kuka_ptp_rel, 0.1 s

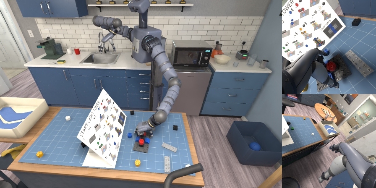R joints 112 16 -79 126 82 -104 107, 373 11 447, 0 0 -100, 100 0 0, 96, tips 15 -12 123, 21 106 124, 4 106 125, -13 107 122, -28 104 102. L joints -17 49 31 68 87 -75 -82, 331 604 52, 0 0 -100, -79 61 1, 72, tips 15 12 123, 15 -106 124, 7 -43 74, -10 -40 66, -22 -39 60. Torso joints 904. Base. Camera 599 1169 819, -33 -75 -57, -91 41 -1

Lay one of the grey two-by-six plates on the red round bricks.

L: PTP_REL {A1 -0.45, A2 0.21, A3 0.48, A4 0.72, A5 0.11, A6 -0.27, A7 0.58}
L: GRIP(68.0)
L: SET_thumb({thumb_x 0.0, thumb_y -6.8, thumb_z 0.8})
L: SET_index({index_x -0.5, index_y 4.3, index_z 1.0})
